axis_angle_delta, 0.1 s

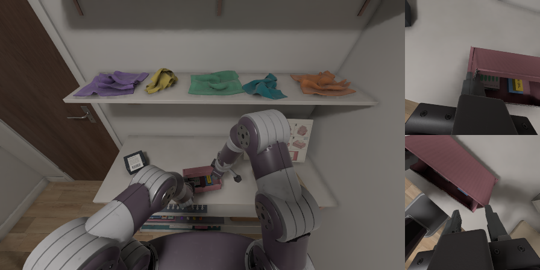R 438 -85 178, 29 8 -96, 82 -54 20, 48. L 433 89 107, 71 10 -69, 12 -99 -3, 2. Base. Camera 24 -1 857, 72 -1 -70, -1 -100 0

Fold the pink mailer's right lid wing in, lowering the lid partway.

right position: 0.8 0.8 0.2; rotation: -0.32 0.21 0.92 9.9
left position: 0.0 0.0 0.0; rotation: -0.21 0.98 -0.05 0.1; gripper: 0.0
base: 0.0 0.0 0.0
